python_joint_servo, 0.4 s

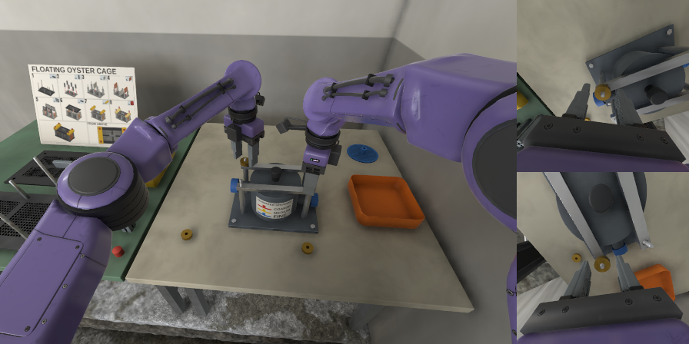R joints 151 -13 8 86 29 -75 140, 540 -125 152, 0 0 -100, 94 -34 0, 46. L joints 104 0 81 36 -34 -119 -141, 636 43 152, -1 0 -100, -61 -79 1, 46. Torso joints 614. Base. Camera 134 1 556, 74 1 -68, 1 -100 0
right.servo_j([2.641, -0.219, 0.133, 1.506, 0.506, -1.304, 2.443])
right.gripper.move(0.046)
left.servo_j([1.819, -0.006, 1.412, 0.625, -0.589, -2.072, -2.466])
left.gripper.move(0.046)
torso.move(0.614)
base.move(0.000, 0.000, 0.000)

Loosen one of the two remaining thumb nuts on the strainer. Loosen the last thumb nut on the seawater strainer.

right.servo_j([2.622, -0.187, 0.166, 1.521, 0.440, -1.267, 2.466])
right.gripper.move(0.006)
left.servo_j([1.808, 0.020, 1.403, 0.675, -0.619, -2.026, -2.470])
left.gripper.move(0.006)
torso.move(0.613)
